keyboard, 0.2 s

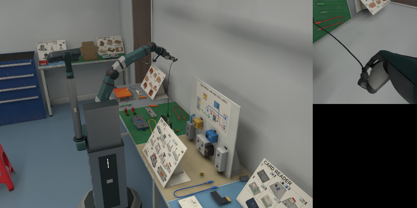R 156 630 2066, 88 39 -26, 15 28 95, 2, tips 18 34 106, 18 58 108, 6 45 62. Base. Camera 2063, 0 44 90, 100 0 0

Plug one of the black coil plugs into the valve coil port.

> r2 x2
